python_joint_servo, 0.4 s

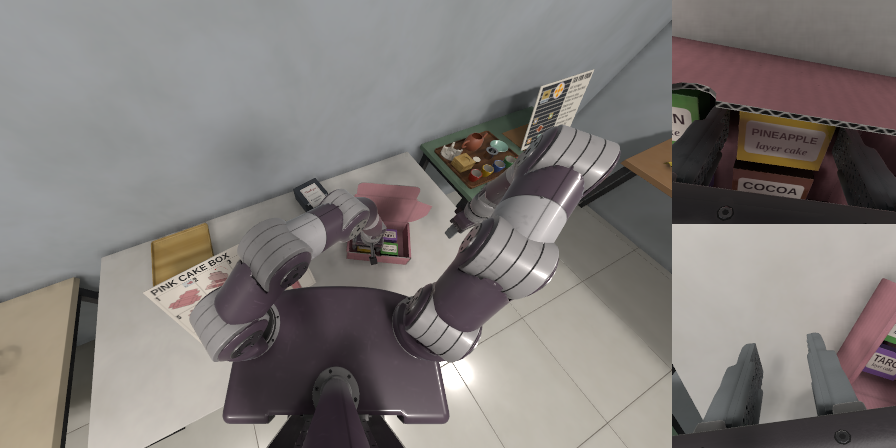R joints 37 33 23 99 6 24 -67, 380 -419 175, 5 2 -100, -42 91 -1, 38. L joints -46 53 43 58 -16 20 54, 389 -124 25, 14 -1 -99, 11 99 1, 84. Torso joints 790. Base. Head 0 60. Camera 9 -3 869, 50 0 -87, 0 -100 0
right.servo_j([0.644, 0.571, 0.398, 1.723, 0.100, 0.420, -1.172])
right.gripper.move(0.038)
left.servo_j([-0.807, 0.925, 0.756, 1.018, -0.277, 0.348, 0.948])
left.gripper.move(0.084)
torso.move(0.790)
base.move(0.000, 0.000, 0.000)
head.move(0.000, 1.045)

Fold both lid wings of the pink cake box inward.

left.servo_j([-0.807, 0.806, 0.764, 1.100, -0.257, 0.376, 0.926])
